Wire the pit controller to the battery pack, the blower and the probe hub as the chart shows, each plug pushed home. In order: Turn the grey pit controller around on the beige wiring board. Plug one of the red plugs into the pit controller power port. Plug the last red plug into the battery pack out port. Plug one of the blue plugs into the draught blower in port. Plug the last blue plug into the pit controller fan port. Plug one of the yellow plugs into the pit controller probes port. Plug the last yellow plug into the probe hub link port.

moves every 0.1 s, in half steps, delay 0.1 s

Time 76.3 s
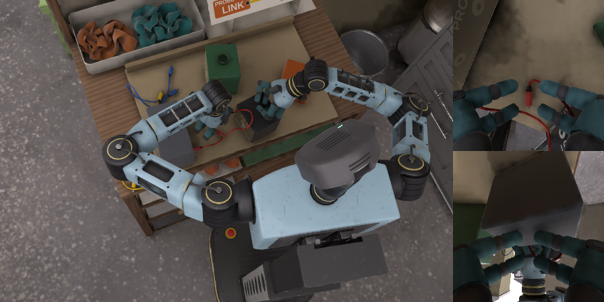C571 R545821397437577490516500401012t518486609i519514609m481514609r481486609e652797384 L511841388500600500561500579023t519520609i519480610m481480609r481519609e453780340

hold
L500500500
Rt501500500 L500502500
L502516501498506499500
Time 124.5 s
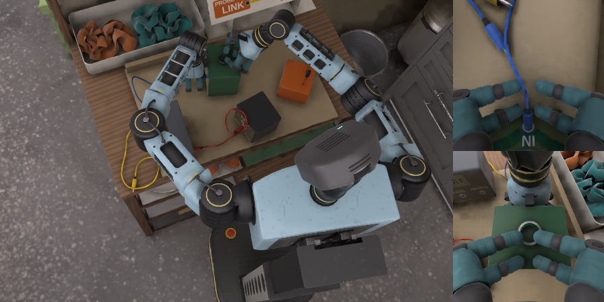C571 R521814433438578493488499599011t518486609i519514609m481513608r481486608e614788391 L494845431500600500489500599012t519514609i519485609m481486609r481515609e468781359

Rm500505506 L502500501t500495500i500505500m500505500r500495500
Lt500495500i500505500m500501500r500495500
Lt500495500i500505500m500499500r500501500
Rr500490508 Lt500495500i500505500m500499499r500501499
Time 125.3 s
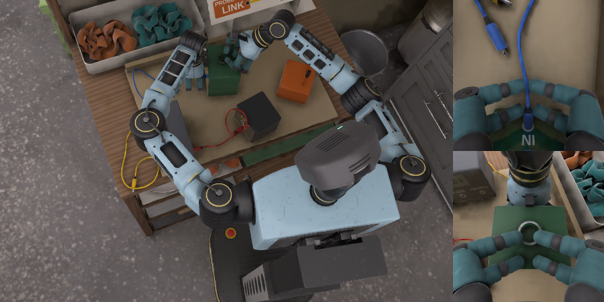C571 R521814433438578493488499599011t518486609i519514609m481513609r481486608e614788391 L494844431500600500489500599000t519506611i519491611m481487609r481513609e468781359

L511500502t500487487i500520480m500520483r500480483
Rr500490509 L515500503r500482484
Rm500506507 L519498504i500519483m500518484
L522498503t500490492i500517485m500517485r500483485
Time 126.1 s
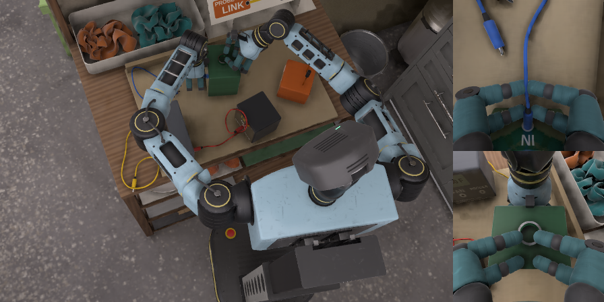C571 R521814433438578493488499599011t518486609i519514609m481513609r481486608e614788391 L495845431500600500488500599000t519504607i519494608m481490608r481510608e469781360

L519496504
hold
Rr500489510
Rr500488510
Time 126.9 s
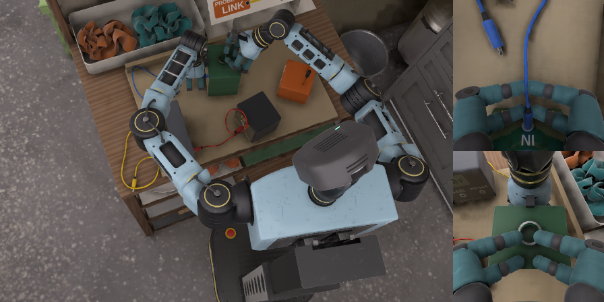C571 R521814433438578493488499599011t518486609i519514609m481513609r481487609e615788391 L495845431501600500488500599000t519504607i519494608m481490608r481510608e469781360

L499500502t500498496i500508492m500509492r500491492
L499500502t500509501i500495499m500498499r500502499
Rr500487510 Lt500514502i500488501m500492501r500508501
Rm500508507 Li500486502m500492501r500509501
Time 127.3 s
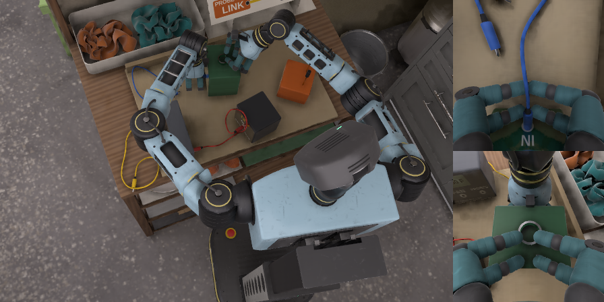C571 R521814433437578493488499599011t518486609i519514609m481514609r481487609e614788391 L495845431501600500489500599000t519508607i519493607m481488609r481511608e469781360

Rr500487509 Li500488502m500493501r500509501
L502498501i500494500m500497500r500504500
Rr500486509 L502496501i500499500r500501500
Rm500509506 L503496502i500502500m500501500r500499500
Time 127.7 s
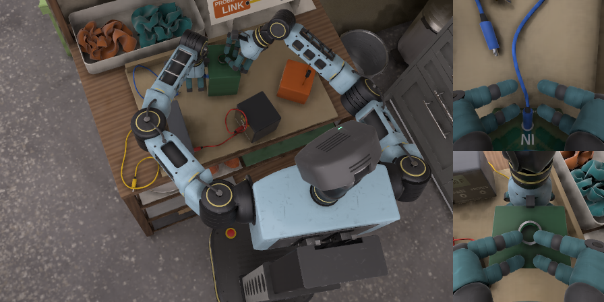C571 R521814433438578493488499599011t518486609i519514609m481514610r481487609e614787391 L495845431500600500489500599022t519518609i519480609m481481609r481519609e469781360

Lm500501500
hold
hold
L500500500t500495500i500505500m500505500r500495500
Rr500485508
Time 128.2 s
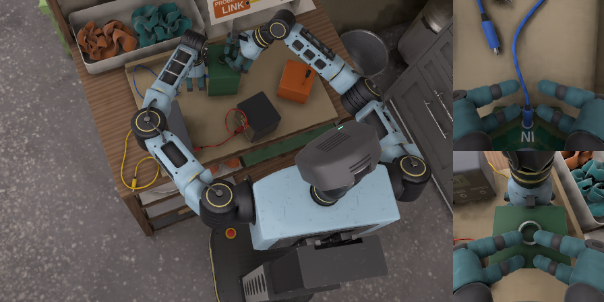C571 R521814433438578493488499599011t518486609i519514609m481514610r481487609e614787391 L495844431500600500489500599020t519518609i519482609m481482609r481519609e469781360

Lt500495500i500505500m500505500r500495500
Lt500495500i500505500m500505500r500495500
Rm500509506r500485508 Lt500495500i500505500m500505500r500495500
Lt500495500i500505500m500500499r500497500
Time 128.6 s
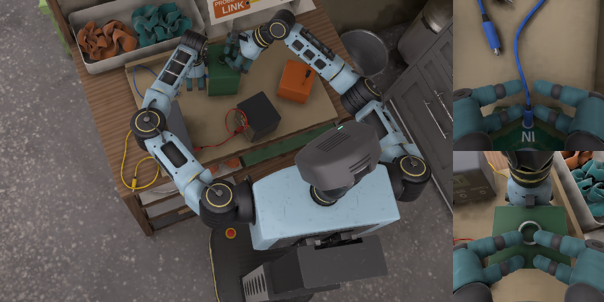C571 R521814433438578493488499599011t518486609i519514609m481514609r481487609e614787391 L495844431500600500489500599009t519512609i519487609m481487609r481513609e469780360

Rr500484509 Lt500495500i500505500m500499499r500500499
Lt500495500i500505500
Lt500495500i500506499
Rr500484509 Lt500498498i500503497m500503498r500496498
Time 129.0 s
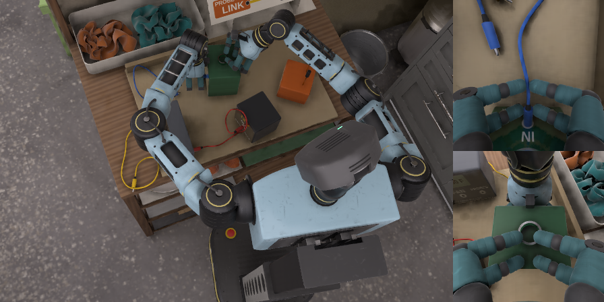C571 R521814433438578493488499599011t518486609i519514609m481514609r481487609e614787391 L495844431500600500489500599001t519508610i519490611m481486610r481513610e469780360

Lt500496496i500507495m500506497r500493497
Lt500495494i500509492m500509495r500491495
hold
L502500501i500509494
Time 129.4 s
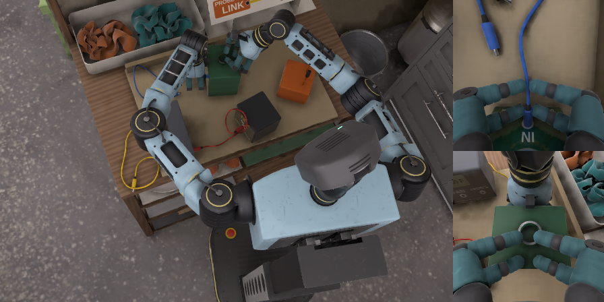C571 R521814433438578493488499599011t518486609i519514609m481514609r481487609e614787391 L495844431500600500489500599001t519507610i519491610m481488609r481511609e469781360

Rr500483509
Rm500510507 Li500508495
hold
L499500502
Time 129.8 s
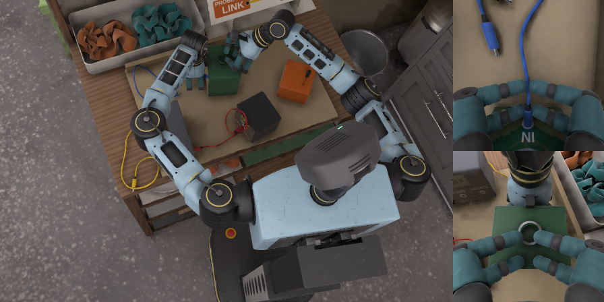C571 R521814433438578493488499599011t518486609i519514609m481514609r481487609e614787391 L495844431500600500489500599000t519508609i519491609m481488609r481511609e469781360

L497500501
L494500501
hold
L494500501
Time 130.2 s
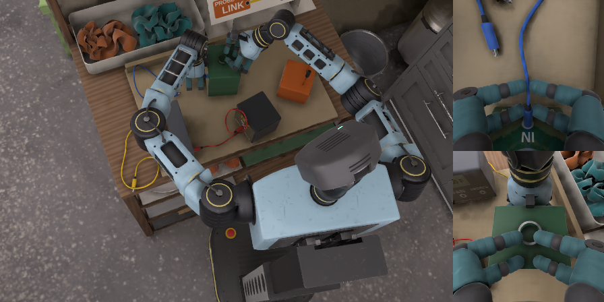C571 R521814433437578493488499599011t518486609i519514609m481514609r481486609e614787391 L495844431500600500489500599000t519508609i519491609m481488609r481511609e469780360

Rr500482510
Rm500511507
hold
hold
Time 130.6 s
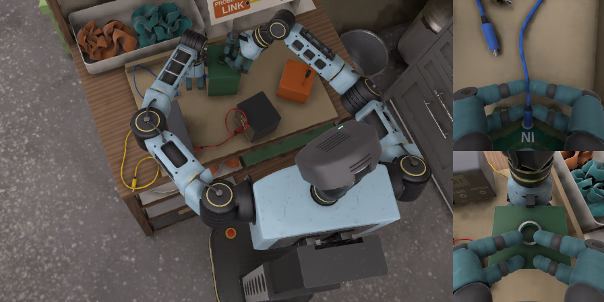C571 R521814433437578493488499599011t518486609i519514609m481514609r481487609e614787391 L495844431500600500489500599000t519508609i519491609m481488609r481511609e469780360

L497500501t500495497m500507496
L499500502t500501498i500502497m500502497r500498497
R503520499 Lt500509499i500493499m500495499r500505499
R504514498 Lt500513500i500488500m500491500r500509500
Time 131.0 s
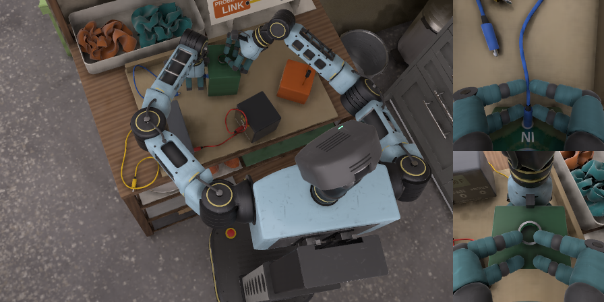C571 R521814433437578493488499599011t518486609i519514609m481514609r481487609e614787391 L495844431500600500489500599001t519508609i519491609m481488609r481511609e469780360

R502508497r500481510 Lt500512501i500487500m500491500r500510500
R503502495 Lr500507501
R503502495 Li500496500m500497500r500503500
Li500499500
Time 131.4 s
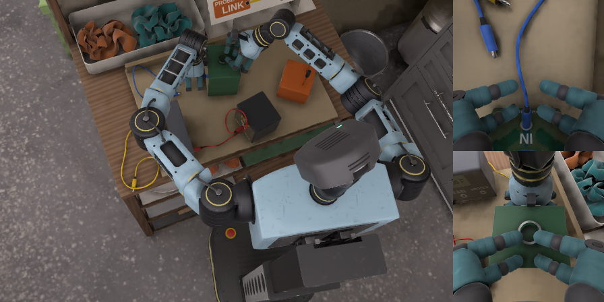C571 R521814433438578493488500599011t518486609i519514609m481516611r481484611e614788391 L494844431500600500489500599025t519521609i519479609m481479609r481520609e468780360

Rm500506503r500487506
Rm500504502r500489505 Li500501500m500501500
Rm500503501r500491504
Rm500501501r500492504
Rm500500499r500493503
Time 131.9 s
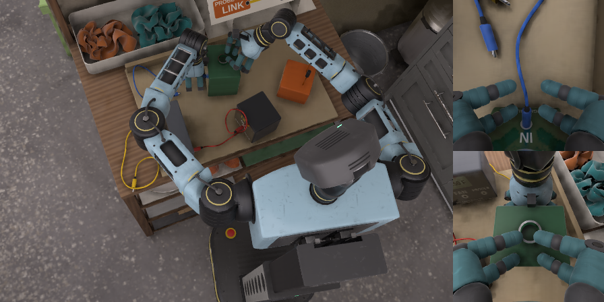C571 R522813433437577493488500599011t518486609i519514609m481519613r481481613e615788391 L494844431500600500489500599026t519522609i519479609m481479609r481521609e468780359

Rm500499499r500494502 L502500497
Rm500498499r500496502
Rm500497498r500497502
Rm500496498r500498502 L502500497
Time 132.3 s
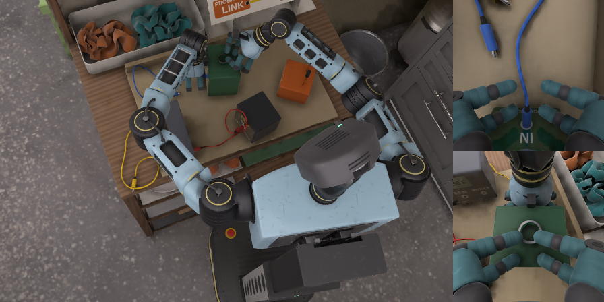C571 R521813433437577492488500599011t518486609i519514609m481519612r481481612e615788391 L494844431500600500489500599026t519522609i519479609m481479609r481521609e468780359

Rm500495498r500499501
Rm500497498r500500501
Rr500500501
R501498498m500499499r500501501 L499490497
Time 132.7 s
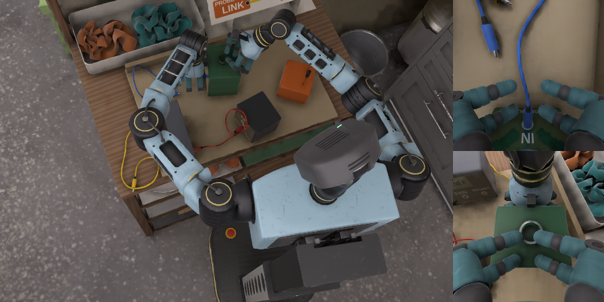C571 R521814433437577492488500599011t518486609i519514609m481515610r481482611e615788391 L494844431500600500489500599026t519522609i519479609m481479609r481521609e468780359

R501482498r500501501 L497472498
R501464498r500502500 L492446497
R501444498r500503499 L492422497
R503440495r500503498 L495404497
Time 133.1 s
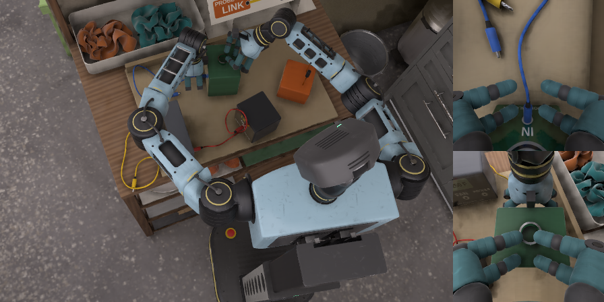C571 R521811433437577492488500599011t518486609i519514609m481514609r481483612e615787391 L493840431500600500489500599026t519522609i519479609m481479609r481521609e467779359

R503444495 L498390496e498450506
R502458497 L501382498
R503476499r500501499 L503380499
L503390499
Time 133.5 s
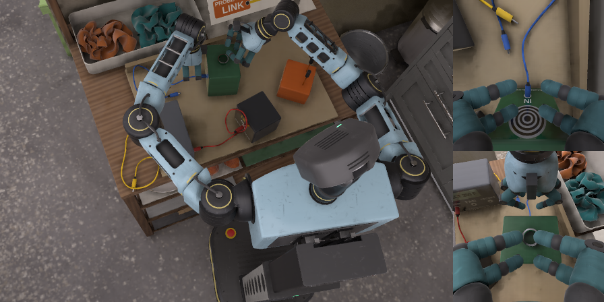C571 R521802433437577492488500599011t518486609i519514609m481514609r481485610e614783392 L492823431500600501489499599026t519522609i519479609m481479609r481521609e465771358

L504410498
L502436497
L502466497
hold
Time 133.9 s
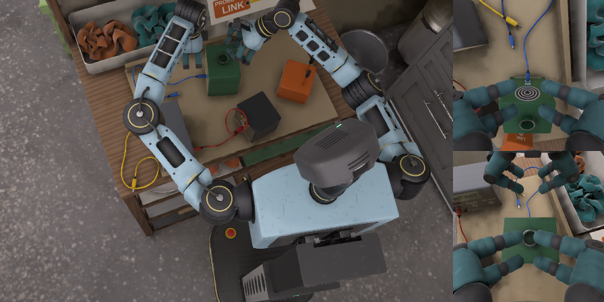C571 R521801433437577492488500599011t518486609i519514609m481514609r481486609e614782392 L492806431500600500489500599026t519522609i519479609m481479609r481521609e467765359

hold
hold
L504498498 B500501503
B500506512
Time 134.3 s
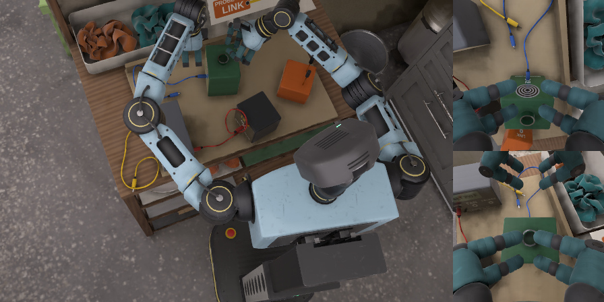C571 R521801433437577492488500599011t518486609i519514609m481514609r481486609e614782392 L492805431500600500489500599026t519522609i519479609m481479609r481521609e467764360

B499514526
B499521540
B498528553
B498533563
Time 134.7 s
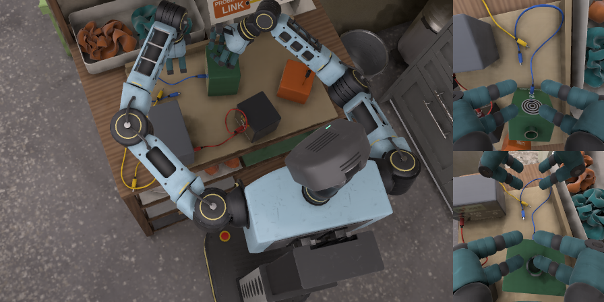C571 R505801427437577487480500598011t518486609i519514609m481514609r481486609e603782394 L476804422500600500480500598026t519522609i519479609m481479609r481521609e458764351

L497500495 B497537571
B497539575
B496540577
B497539575
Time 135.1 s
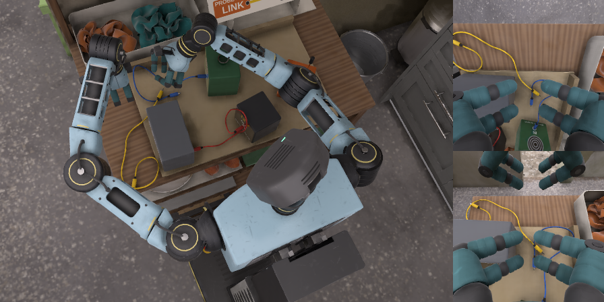C571 R464801406442577474460500592011t518486609i519514609m481514609r481486609e569782394 L437805395500600500460500592026t519522609i519479609m481479609r481521609e436764324

B497536570
R506498498 B497532562
B498526551
B499520539
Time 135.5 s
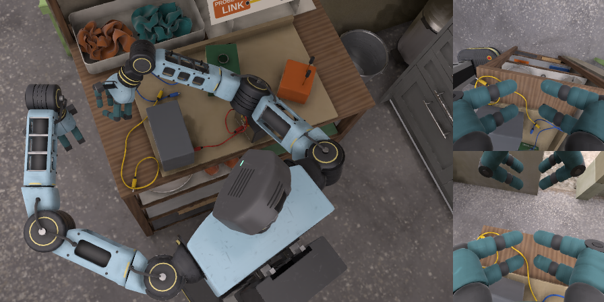C571 R431801378448577464443500582011t518486609i519514609m481514609r481486609e536782387 L407805362500600500443500582026t519522609i519479609m481479609r481521609e420764291

B500512524
B500505510
hold
hold
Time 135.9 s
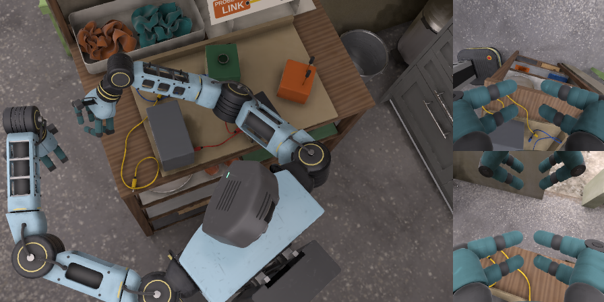C571 R423801368450577461438500579011t518486609i519514609m481514609r481486609e524783383 L400805352500600500438500579026t519522609i519479609m481479609r481521609e415764278

hold
hold
hold
hold
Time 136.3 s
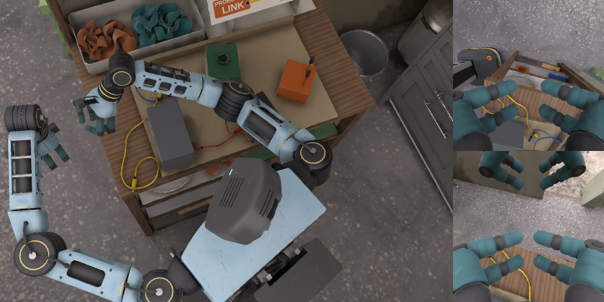C571 R423801369450577461438500579011t518486609i519514609m481514609r481486609e524782382 L400805352500600500439500579026t519522609i519479609m481479609r481521609e415764278

hold
R504494500
R504474498
R504446498
